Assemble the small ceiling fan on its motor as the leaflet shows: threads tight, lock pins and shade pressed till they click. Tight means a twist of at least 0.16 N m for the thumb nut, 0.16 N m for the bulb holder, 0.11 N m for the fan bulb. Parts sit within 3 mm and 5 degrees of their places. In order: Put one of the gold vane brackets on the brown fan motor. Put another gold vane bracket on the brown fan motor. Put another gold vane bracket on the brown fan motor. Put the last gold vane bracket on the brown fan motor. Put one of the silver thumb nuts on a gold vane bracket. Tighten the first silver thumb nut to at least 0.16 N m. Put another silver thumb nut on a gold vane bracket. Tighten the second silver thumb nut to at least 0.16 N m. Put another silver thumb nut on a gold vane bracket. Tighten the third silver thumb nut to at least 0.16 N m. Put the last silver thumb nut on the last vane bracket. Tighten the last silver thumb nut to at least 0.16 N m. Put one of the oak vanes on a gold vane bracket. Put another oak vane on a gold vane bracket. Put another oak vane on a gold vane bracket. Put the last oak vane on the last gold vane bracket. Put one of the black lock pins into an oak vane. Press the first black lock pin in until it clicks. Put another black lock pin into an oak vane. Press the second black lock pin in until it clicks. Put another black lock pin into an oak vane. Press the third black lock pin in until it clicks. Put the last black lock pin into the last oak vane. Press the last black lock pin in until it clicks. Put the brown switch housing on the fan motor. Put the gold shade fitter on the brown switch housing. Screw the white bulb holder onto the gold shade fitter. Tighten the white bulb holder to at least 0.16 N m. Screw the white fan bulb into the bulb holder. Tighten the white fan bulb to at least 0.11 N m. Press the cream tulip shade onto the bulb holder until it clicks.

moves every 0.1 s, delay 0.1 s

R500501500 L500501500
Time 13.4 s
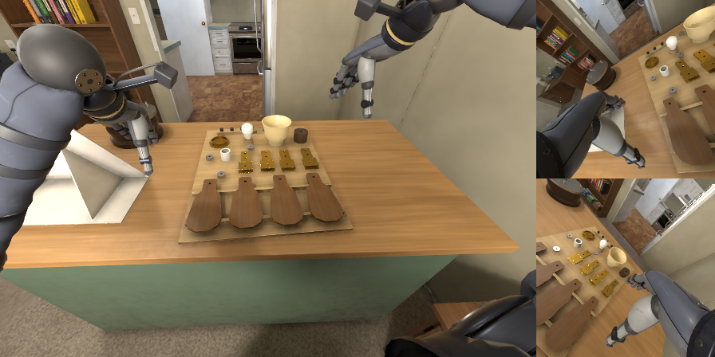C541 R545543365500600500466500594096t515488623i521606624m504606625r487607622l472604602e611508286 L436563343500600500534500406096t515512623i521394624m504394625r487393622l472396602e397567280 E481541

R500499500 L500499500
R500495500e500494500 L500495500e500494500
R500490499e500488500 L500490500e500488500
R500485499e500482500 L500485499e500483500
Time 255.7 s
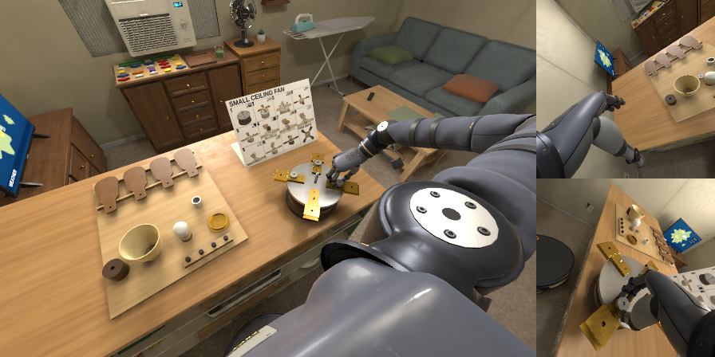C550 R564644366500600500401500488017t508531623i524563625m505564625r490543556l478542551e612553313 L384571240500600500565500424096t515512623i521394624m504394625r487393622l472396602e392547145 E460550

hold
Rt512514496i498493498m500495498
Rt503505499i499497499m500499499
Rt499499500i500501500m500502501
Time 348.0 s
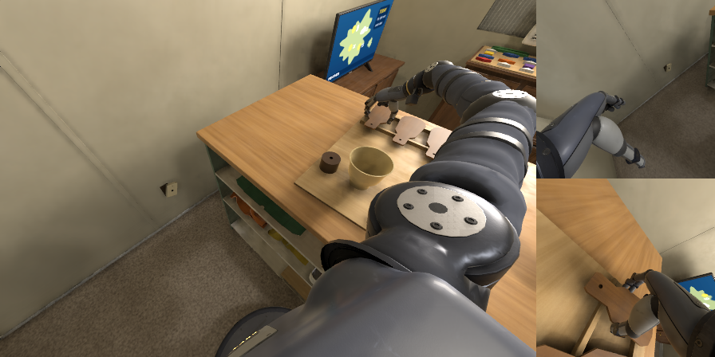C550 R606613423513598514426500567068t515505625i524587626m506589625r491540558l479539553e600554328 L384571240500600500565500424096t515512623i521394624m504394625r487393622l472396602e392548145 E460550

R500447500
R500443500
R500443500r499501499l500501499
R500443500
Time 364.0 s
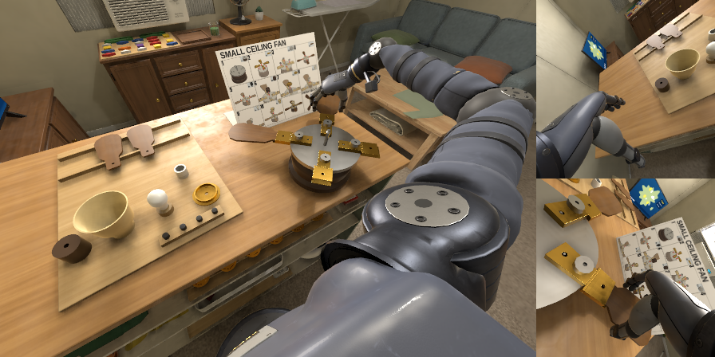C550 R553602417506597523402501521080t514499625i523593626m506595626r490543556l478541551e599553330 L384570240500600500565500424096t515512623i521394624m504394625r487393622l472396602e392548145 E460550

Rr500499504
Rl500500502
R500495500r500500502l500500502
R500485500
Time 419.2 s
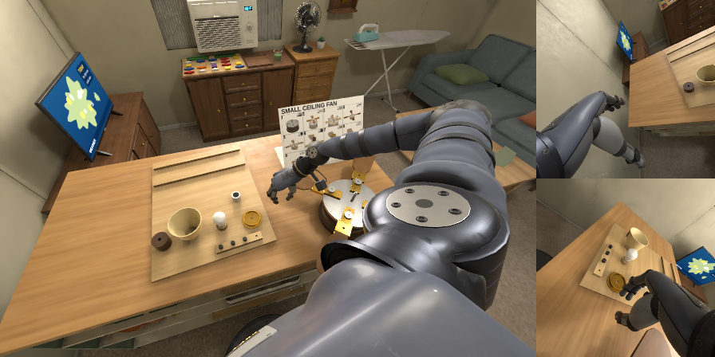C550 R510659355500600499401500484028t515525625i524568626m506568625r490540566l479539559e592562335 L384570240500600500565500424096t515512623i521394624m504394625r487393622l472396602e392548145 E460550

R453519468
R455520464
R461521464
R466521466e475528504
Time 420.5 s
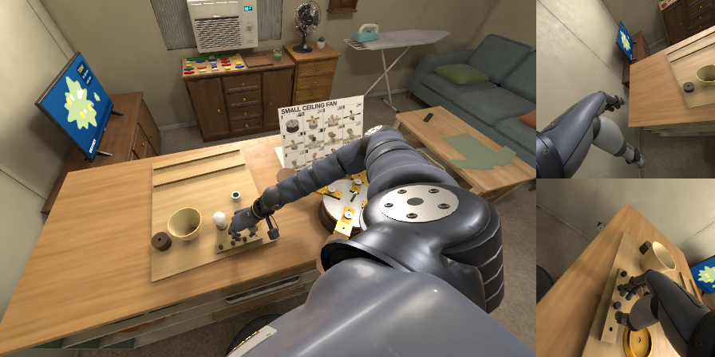C550 R479676329500600500401500484028t515525625i524568626m506568625r490540566l479539559e567583343 L384570240500600500565500424096t515512623i521394624m504394625r487393622l472396602e392547145 E460550

R499515499m500495500
Rt500506500i500493500m500495500
Rt500506500i500493500m500495500
Rt500506500i500493500m500495500
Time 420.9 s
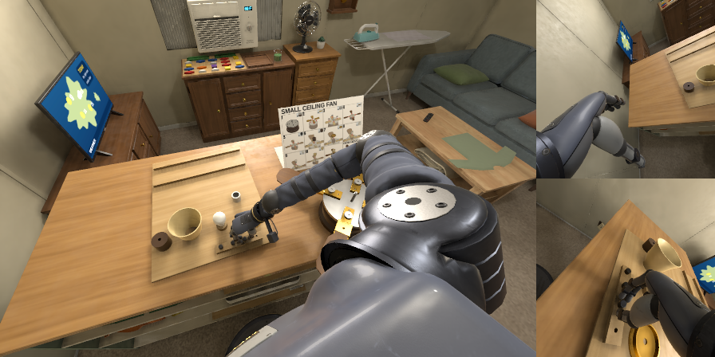C550 R479681329500600500401500484016t515532625i524562626m506563625r490540566l479539559e565585343 L384570240500600500565500424096t515512623i521394624m504394625r487393622l472396602e392547145 E460550

Rt500506500i500493500m500495500
R500502500t500501499i500498499m500495500
R500502500t501506498i499496498m500498499
Rt502514495i498493497m500496497r500500498l500500498
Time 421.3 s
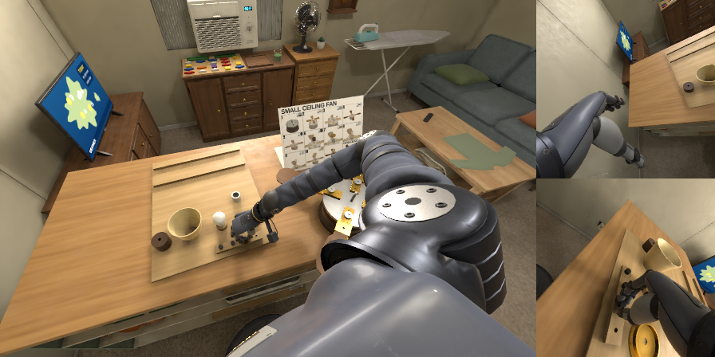C550 R479681329500600500401500484009t515534625i524557626m506559626r490540566l479539559e565585343 L384570240500600500565500424096t515512623i521394624m504394625r487393622l472396602e392547145 E460550

Rt502520493i498491497m499494496r500500497
Rt502516495i499492497m499495497l501500497
Rm499494497r500500497
Ri498492497r500500497l501501498
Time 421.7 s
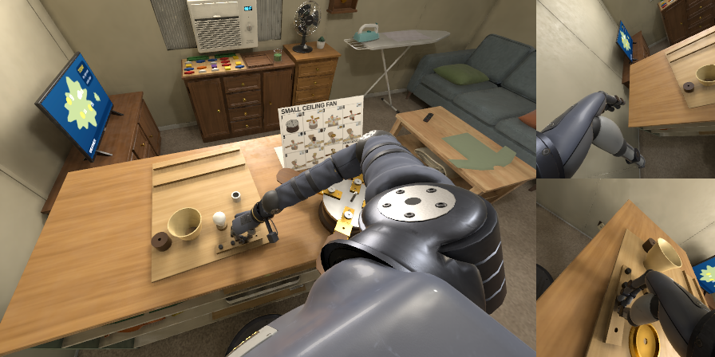C550 R479681329500600500401500484006t515537624i524556626m506559625r490540563l479539557e565586343 L384570240500600500565500424096t515512623i521394624m504394625r487393622l472396602e392547145 E460550

Rm500493497l500500498
Rr500500497l500500498
R500498500t502515495i498492497l500500498
R501486502m500492497r500501497l500501498
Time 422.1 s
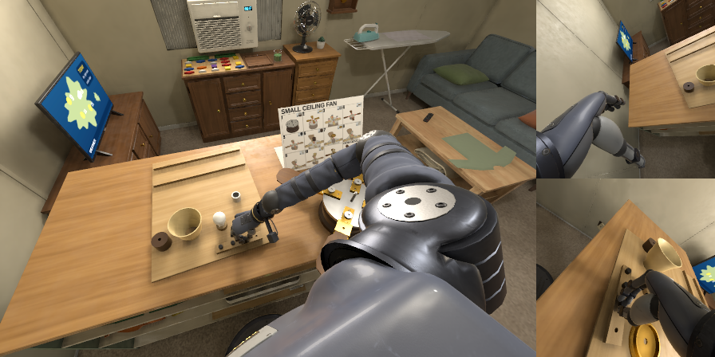C550 R479681329500600500401500484006t515537624i524556625m506559625r490540560l479540554e565586343 L384570240500600500565500424096t515512623i521394624m504394625r487393622l472396602e392547145 E460550

R503473505500502500500t502516494i498491497l500501498
R512465518500507500500r500501498
R522463531500511500500r500501499l500501499
R531468538499514500500t502517494i497490496m500491496l500501499
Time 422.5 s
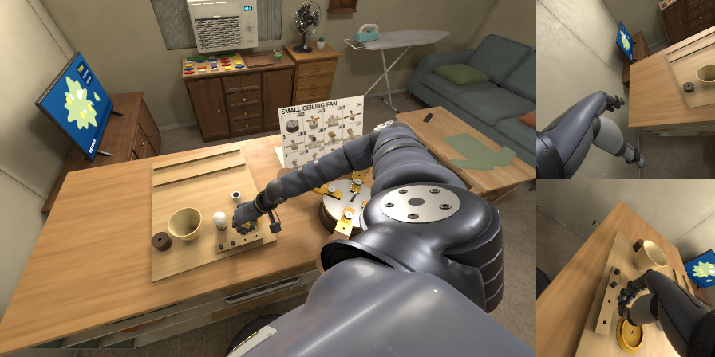C550 R483669334500600500400500491006t515537624i524556626m506559625r490541557l478541552e571579343 L384570240500600500565500424096t515512623i521394624m504394625r487393622l472396602e392547145 E460550

R538475540499516500500t502518493r500501499
R543480540500517500500r500501499
R545482539500517499500r500501499
R548484536500517499500
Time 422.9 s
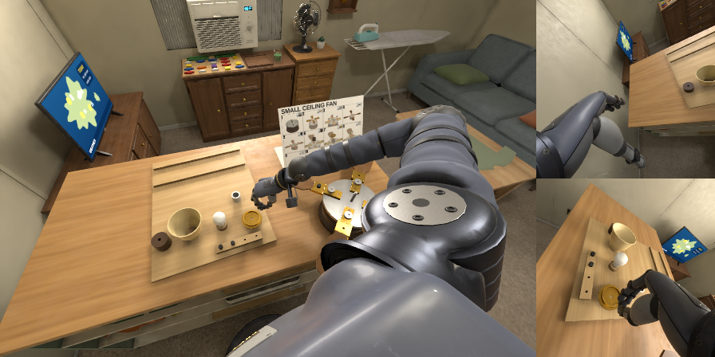C550 R499658351500600500401500515006t515537624i524556626m506559625r490542556l478542551e586567338 L384570240500600500565500424096t515512623i521394624m504394625r487393622l472396602e392547145 E460550

R551486533500517500500
R553488529500518500500
R555488527500518500500
R556489525500518500500
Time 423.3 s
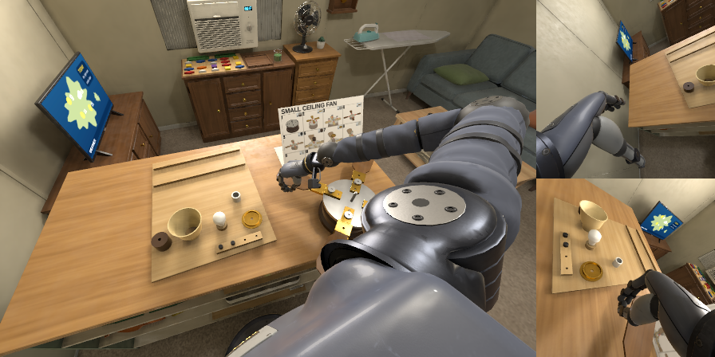C550 R522651365500600500409500541006t515537624i524556626m506559625r490542556l478542551e599557329 L384570240500600500565500424096t515512623i521394624m504394625r487393622l472396602e392547145 E460550

R557489523500519500500e522483475
R558489520500520499500
R559489517500522500500
R560490510500525500500
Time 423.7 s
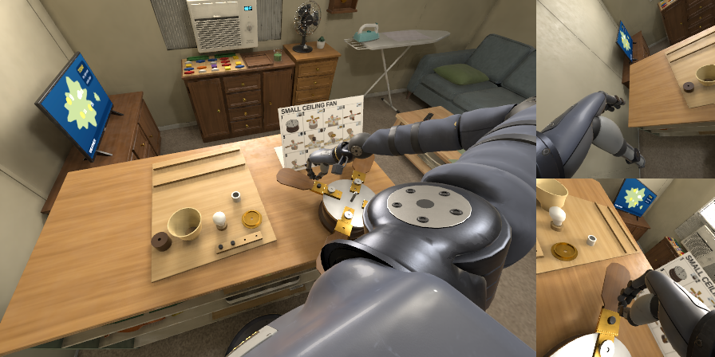C550 R546645375500600500424500565006t515537624i524556626m506559625r490542556l478542551e608549318 L384570240500600500565500424096t515512623i521394624m504394625r487393622l472396602e392548145 E460550

R561491505500527499500
R560493505500527499500e515492469
R559497510500527500500
R556505518500525500500
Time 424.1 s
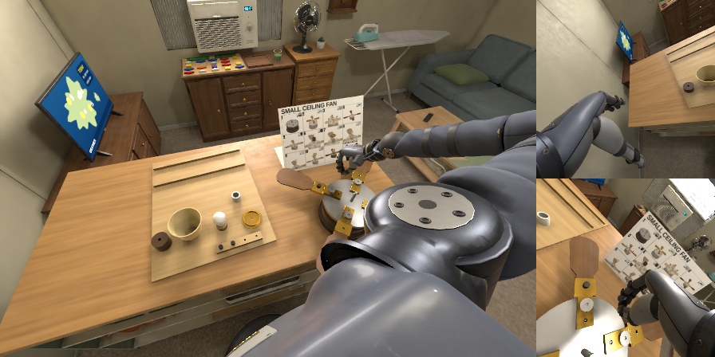C550 R573642378500600500456500590006t515537624i524556626m506559625r490542556l478542551e615543306 L384570240500600500565500424096t515512623i521394624m504394625r487393622l472396602e392548145 E460550

R552514522500522499500
R535519518500514499500
R518521511500507500500
R507516505500503500500
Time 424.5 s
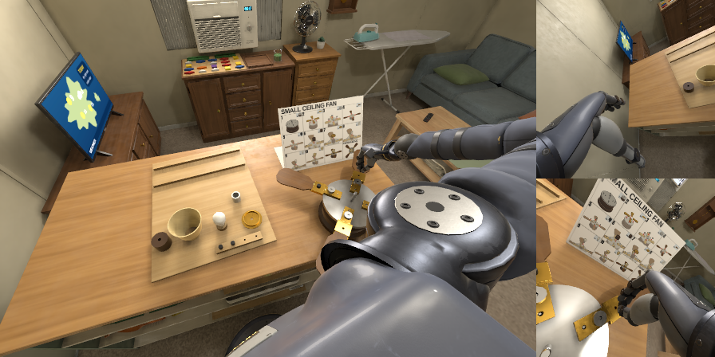C550 R591648386500600500482500598006t515537624i524556626m506559625r490542556l478542551e615546305 L384570240500600500565500424096t515512623i521394624m504394625r487393622l472396602e392547145 E460550

R503509502
R501504501
hold
hold
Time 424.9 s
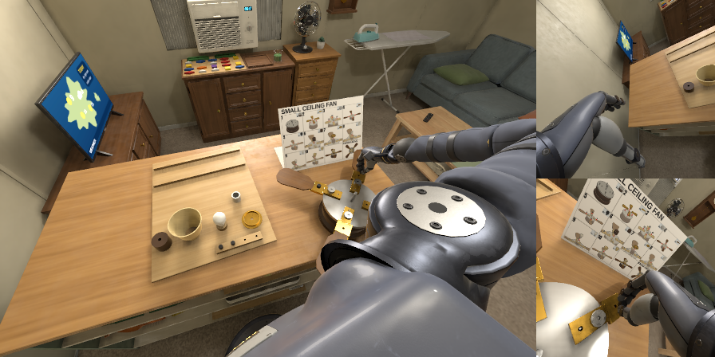C550 R593651387500600500483500599006t515537624i524556626m506559625r490542556l478542551e614548308 L384570240500600500565500424096t515512623i521394624m504394625r487393622l472396602e392547145 E460550

hold
R500501500500501500500
R500501499
hold
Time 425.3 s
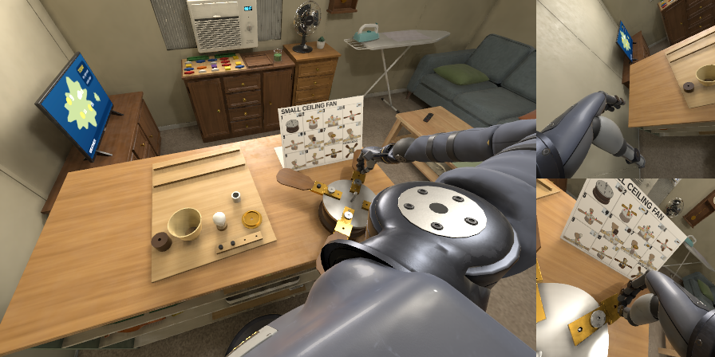C550 R593651387500600500484500599006t515537624i524556626m506559625r490542556l478542551e614549308 L384570240500600500565500424096t515512623i521394624m504394625r487393622l472396602e392547145 E460550

hold
R499504500
R499507499
R499507499t502517494m500490495r499501500
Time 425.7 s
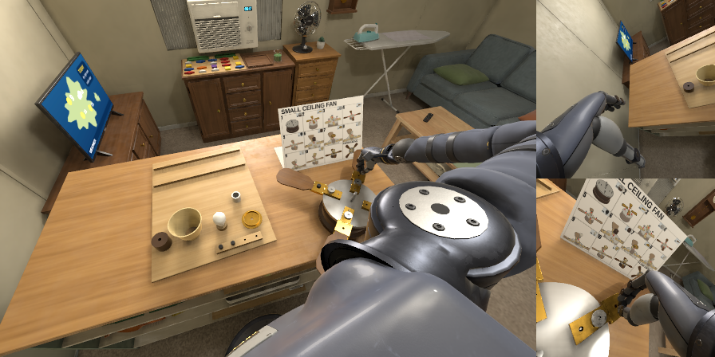C550 R593652387499600500484500599006t515537624i524556626m506559625r490542556l478542551e614549308 L384570240500600500565500424096t515512623i521394624m504394625r487393622l472396602e392547145 E460550

R500506500
R500507500
R499508500
R500506499
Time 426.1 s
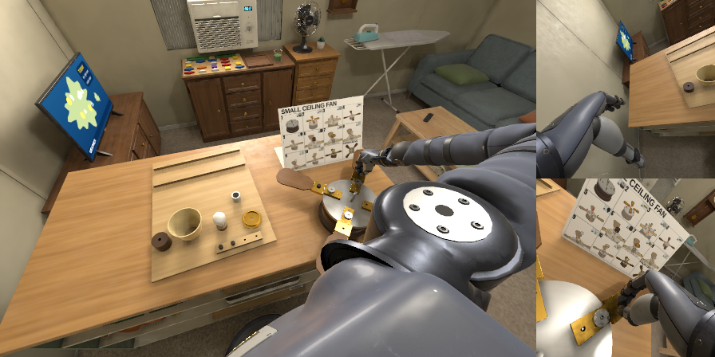C550 R592654387499600500484500599006t514537624i524556625m506559625r490543556l478542551e614551309 L384570240500600500565500424096t515512623i521394624m504394625r487393622l472396602e392547145 E460550

hold
hold
hold
R500505499
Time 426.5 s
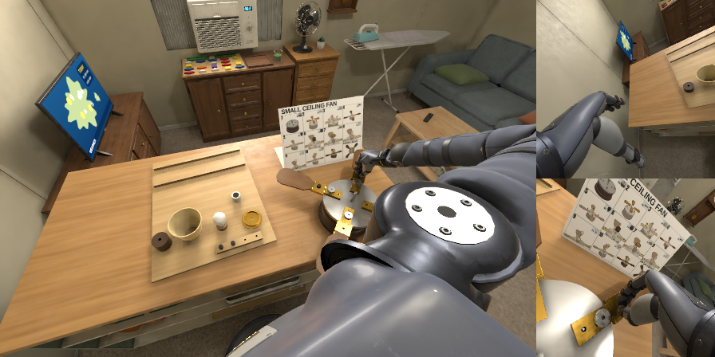C550 R592655387499600500484500599006t514537624i524556625m506559625r489543556l478542551e614551309 L384570240500600500565500424096t515512623i521394624m504394625r487393622l472396602e392547145 E460550

R500508499t501514496i499493498m499492497
Rt500505499i500498499m500497499
Rt500499500i500501500m500501500
Rt500498500i499503500m501502500
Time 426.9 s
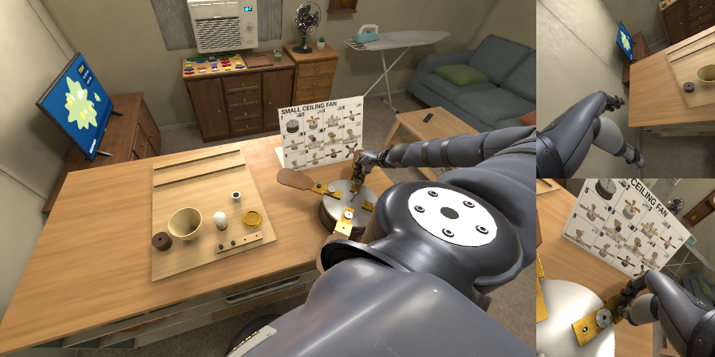C550 R592656387499600500484499599007t514536625i524556626m506560625r489543556l478542551e614552309 L384570240500600500565500424096t515512623i521394624m504394625r487393622l472396602e392547145 E460550

R501505500t500497500i500503500m500504500
Rt500496500i500504500m500504500
Rt501492499i500509499m500507500r500498503l501498502
Rt501491500i500507500m500503501r500499503l501498505
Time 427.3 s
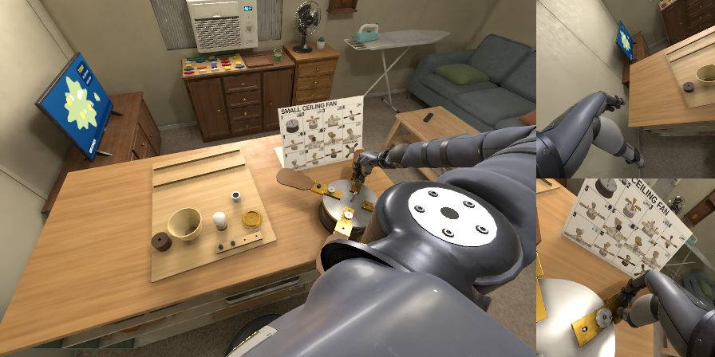C550 R592657386500600500484500599014t514533624i524561626m506564625r489543556l478542551e614552309 L384570240500600500565500424096t515512623i521394624m504394625r487393622l472396602e392547145 E460550

Rt501492500m500501500r500498507l500499504
Rt501495500m500499500r500500504l500499503
R500500501t501500500r500500502l500500502
R500492502t500502500r500500502
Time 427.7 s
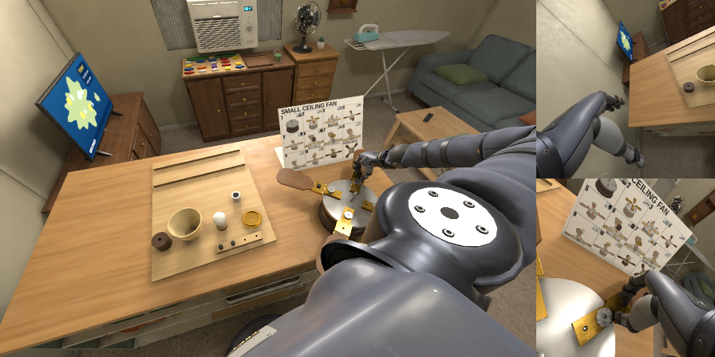C550 R592657386500600500484500599027t515524624i524566625m506566625r490541562l478539556e614553309 L384570240500600500565500424096t515512623i521394624m504394625r487393622l472396602e392547145 E460550

R499484504l501500502
R499488510t499502500r500500502
R498497514r500500502l500500502
R498504511l500500502
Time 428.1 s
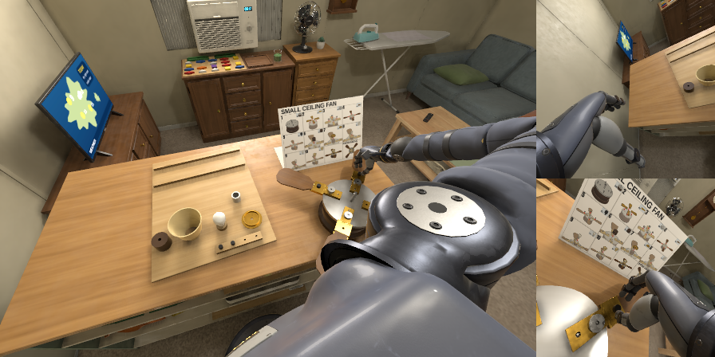C550 R592652390500600500484500599025t515527624i524567626m506566625r490541564l479539558e613549310 L384570240500600500565500424096t515512623i521394624m504394625r487393622l472396602e392547145 E460550

R499507505r500499501
R501510501
R501512499t500501500
R501512500
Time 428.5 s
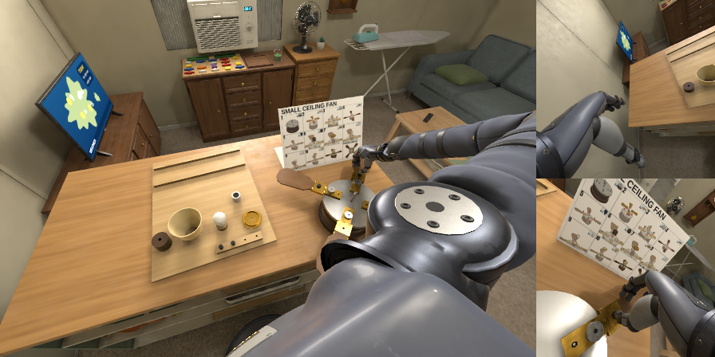C550 R592654392500600500484500599025t515526624i524567626m506566625r490540566l478539560e612550314 L384570240500600500565500424096t515512623i521394624m504394625r487393622l472396602e392547145 E460550

hold
hold
Rt502500501
Rt503500501
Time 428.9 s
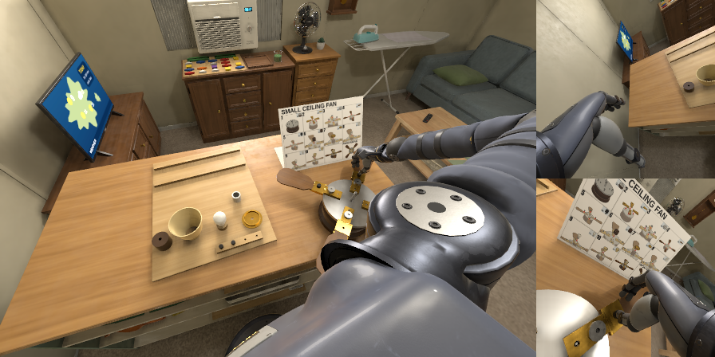C550 R591654392500600500484500599024t513527624i524567626m506566625r490540566l478539560e612550315 L384570240500600500565500424096t515512623i521394624m504394625r487393622l472396602e392547146 E460550

R503506501t503498501i500502500m500502500
R500493500500499500500t504497501
R493478498t504495501
R474474488501497500500t501498500e513496475
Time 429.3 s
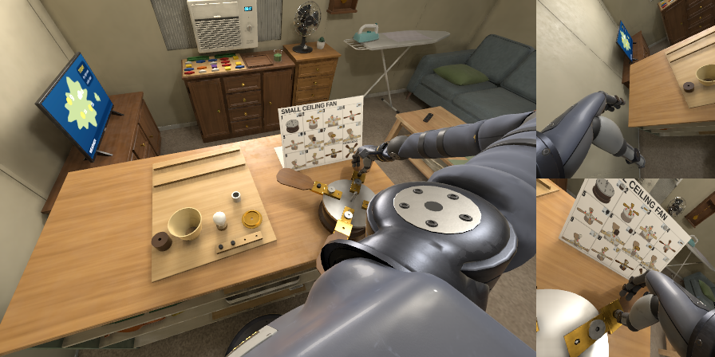C550 R591651390500600499483501599027t516526625i524568626m506568625r490540566l478539560e612549313 L384570240500600500565500424096t515512623i521394624m504394625r487393622l472396602e392547145 E460550

R455480476501494500500t499500500e512503476
R444490476501493500500t498500500e505509491
R441499486500492500500e497510508
R440507501500491500500t499500500
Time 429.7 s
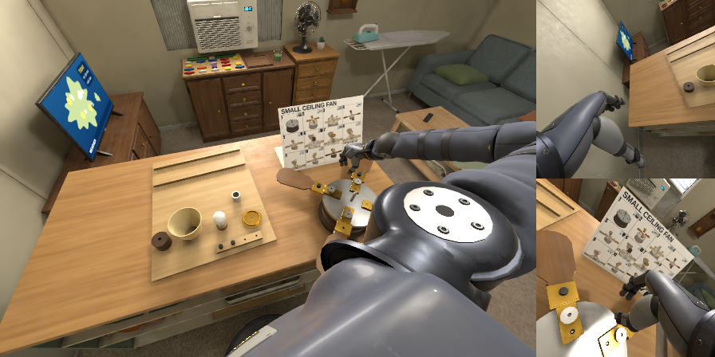C550 R571644383500600501475499597028t516525625i524568626m506568625r490540566l478539560e616550306 L384570240500600500565500424096t515512623i521394624m504394625r487393622l472396602e392548146 E460550

R441511510499492500500
R439511509499493500500
R438511500500493500500
R438509490501493501500
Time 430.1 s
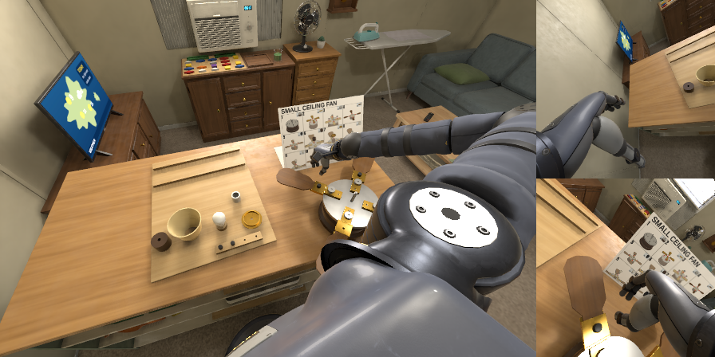C551 R545648384500600499464501593028t515525625i524568626m506568625r490540566l478539560e608554318 L384569240500600500565500424096t515512623i521394624m504394625r487393622l472396602e392547144 E460550

R438509484500494501500
R440510480500495500500
R442510478500495500500
R443510475500494500500e463507528
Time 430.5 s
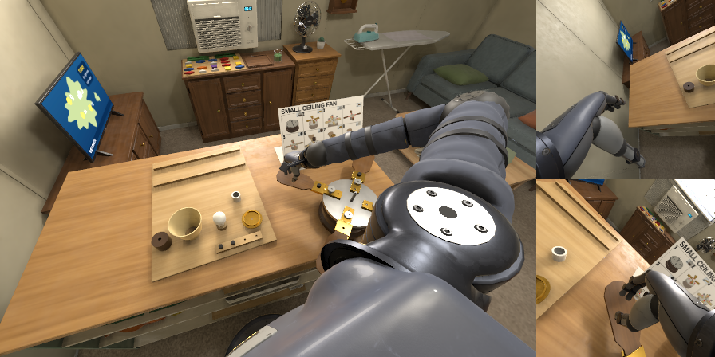C550 R519651378500600500456500590028t515525625i524568626m506568625r490540566l478539560e595557334 L384570240500600500565500424096t515512623i521394624m504394625r487393622l472396602e392548145 E460550

R445511470500495500500e458509527
R447511466500495500500e458512523
R450512462500495500500e458515519
R453512459500495500500e457516516
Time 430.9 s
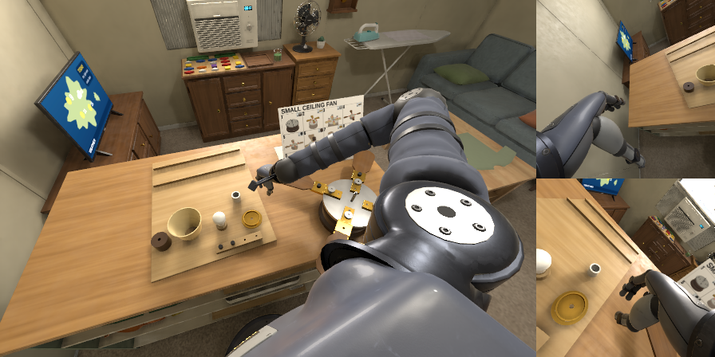C550 R495656364500600500449500586028t515525625i524568626m506568625r490540566l478539560e577561345 L384569240500600500565500424096t515512623i521394624m504394625r487393622l472396602e392548145 E460550

R457514456500495500500e456520512
R461516453500495500500e457523508
R465518450500495501500e456526503
R471523449500494501500e459528499
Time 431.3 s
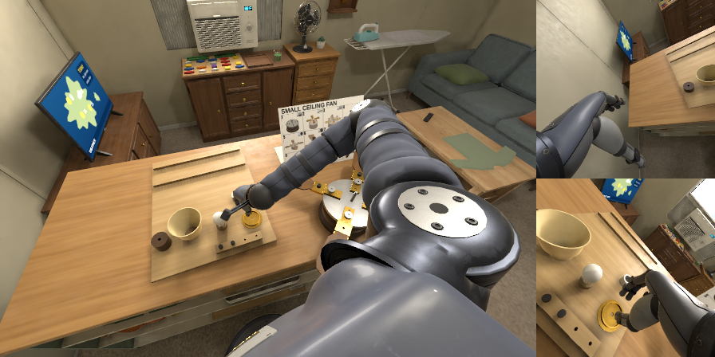C550 R477661344500600500443500582028t515525625i524569626m506568625r490540566l478539560e558570350 L384569240500600500565500424096t515512623i521394624m504394625r487393622l472396602e392548145 E460550

R478527451500494500500e462530494
R486530463500496500500e472528492
R493529478500498500500e483523491
R498519491500499500500e493513495
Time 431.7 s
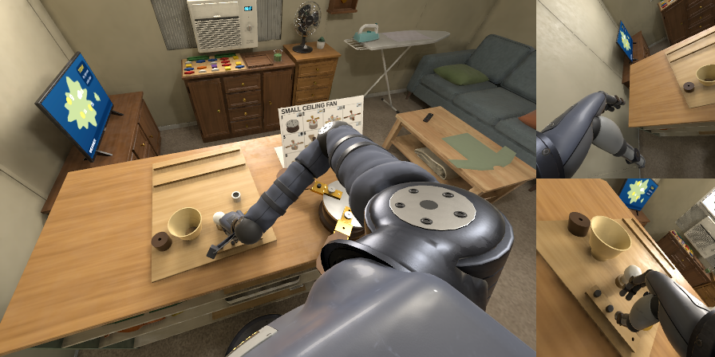C550 R469673326500600500437500578028t515525625i524568626m506568625r490540566l478539560e542583348 L384570240500600500565500424096t515512623i521394624m504394625r487393622l472396602e392547145 E460550

R500507498e498503499
hold
hold
hold
R501511499
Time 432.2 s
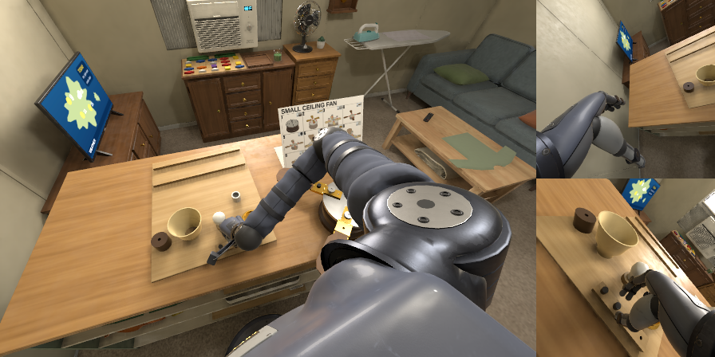C550 R468676325500600500437500577028t515525625i524568626m506568625r490540566l478539560e539586347 L384569240500600500565500424096t515512623i521394624m504394625r487393622l472396602e392548145 E460550

R502519499t500505500i500495500m500496500
R502515499t500506500i500494500m500495500
Rt500506500i500494500
Rt500505500i500494500m500495500
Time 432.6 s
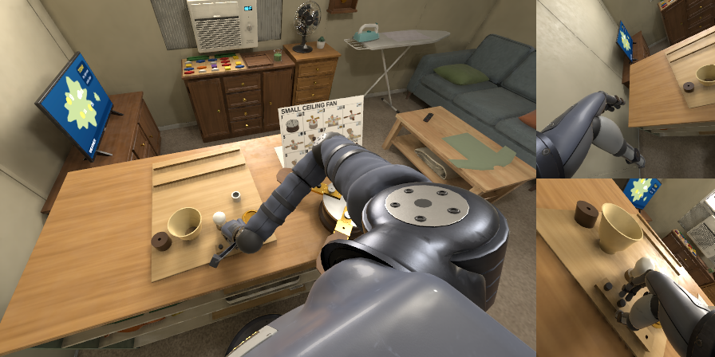C550 R469681324500600500437500577021t515529625i524565626m506565625r490540566l478539560e539589345 L384570240500600500565500424096t515512623i521394624m504394625r487393622l472396602e392548145 E460550

Rt500505500i500494500m500495500
Rt500505500i500494500m500495500
Rt500505500i499498500m500495500
Rt500503499i499497499m500499499
